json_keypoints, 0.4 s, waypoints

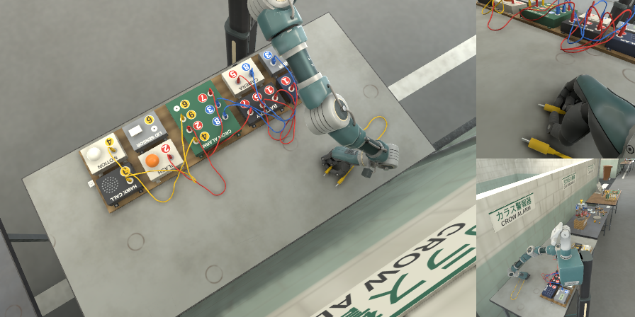R 452 -372 -15, -14 -49 -86, -96 28 0, 2, tips 18 33 107, 18 57 109, 6 44 74, -10 40 66, -22 39 59. Base. Camera 262 -749 1187, -11 21 -97, 89 45 0
{"arm": {"points": [468.5, -313.8, 89.0, 462.5, -375.1, -14.6, 441.6, -369.1, -14.7], "thumb": [17.7, 33.4, 106.8], "index": [18.4, 56.7, 108.5], "middle": [6.1, 43.7, 74.0], "ring": [-9.7, 40.2, 66.1], "little": [-21.7, 39.3, 59.1]}, "base": [0.0, 0.0, 0.000]}

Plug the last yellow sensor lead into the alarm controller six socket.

{"arm": {"points": [468.8, -314.1, 88.5, 461.9, -375.1, -15.1, 442.6, -369.6, -15.1], "thumb": [19.7, 50.8, 96.8], "index": [21.7, 40.1, 97.5], "middle": [6.1, 43.7, 69.4], "ring": [-9.7, 40.2, 61.5], "little": [-20.6, 40.3, 55.9]}, "base": [0.0, 0.2, 0.000]}
